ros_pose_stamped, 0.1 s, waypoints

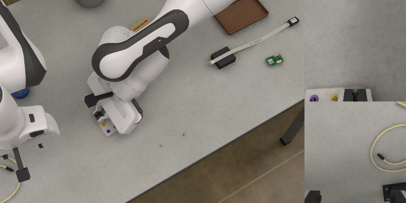R 413 -445 154, 4 2 -100, -29 -96 -3, 80. L 388 -216 19, -4 -72 -69, -100 6 0, 4. Camera 913 -440 1248, -35 27 -90, 59 81 2
right_pose: {position: {x: 0.4132, y: -0.4446, z: 0.1536}, orientation: {x: -0.989, y: 0.148, z: -0.017, w: 0.012}}
right_gripper: {position: 0.0800}
left_pose: {position: {x: 0.3880, y: -0.2162, z: 0.0192}, orientation: {x: 0.629, y: -0.670, z: 0.271, w: 0.287}}
left_gripper: {position: 0.0041}

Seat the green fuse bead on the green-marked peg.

left_pose: {position: {x: 0.3877, y: -0.2166, z: 0.0200}, orientation: {x: 0.629, y: -0.670, z: 0.271, w: 0.287}}
left_gripper: {position: 0.0121}
